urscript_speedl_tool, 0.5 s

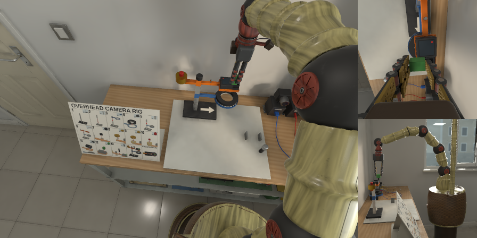R 245 558 554, 6 100 4, 14 -5 99, 35. Camera 1730, 0 86 51, 100 0 0

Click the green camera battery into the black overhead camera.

speedl(in_tool([-0.032, 0.048, 0.039, -0.02, -0.02, -0.04]), a=5)
rq_move(211)
